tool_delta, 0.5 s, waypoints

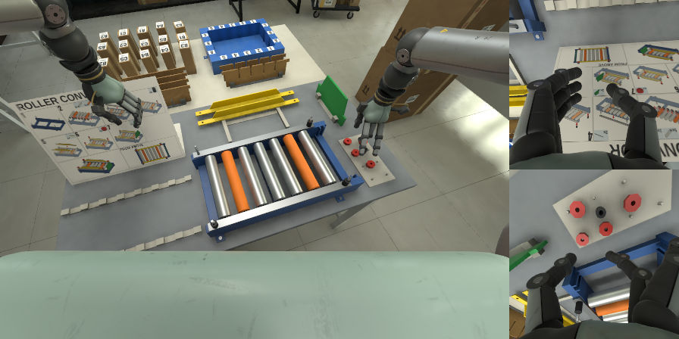R 386 569 484, -2 100 -1, -3 -1 -100, 45, tips 0 -37 146, 23 103 129, 0 25 147, -23 103 129. L -400 464 446, 0 100 0, -98 0 -18, 38, tips 0 29 145, 23 -27 147, 0 -27 147, -23 -27 146. Base. Head 0 60. Camera 679, 0 87 50, 100 0 0

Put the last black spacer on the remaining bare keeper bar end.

R547515528500501408489t500510499i500499500m500498499r500499500 L500500500500500500501t500500500i500500500m500500500r500500500 B500500500
